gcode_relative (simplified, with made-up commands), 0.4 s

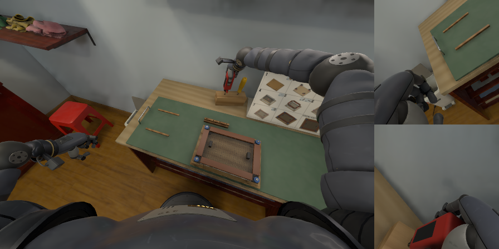R 763 -246 997, 2 -5 -100, 100 -7 2, 36, tips 14 20 125, 20 70 125, 4 71 125, -13 61 119, -28 67 109. L 335 404 957, 0 -1 -100, -96 30 0, 8, tips 17 -30 107, 18 -63 108, 6 -44 74, -10 -40 66, -21 -39 59. Base. Head 0 55. Camera 122 0 1456, 57 0 -82, 0 -100 0

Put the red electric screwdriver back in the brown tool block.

T1 G91 G1 X0.2 Y0.2 Z-0.6 A0.0 B0.0 C0.0 S20.6
T1 M100 (thumb) -1.8 0.0 -0.1
T1 M100 (middle) 1.0 -0.2 -0.1
T2 G91 G1 X0.0 Y0.0 Z0.0 A0.0 B0.0 C0.0 S7.8
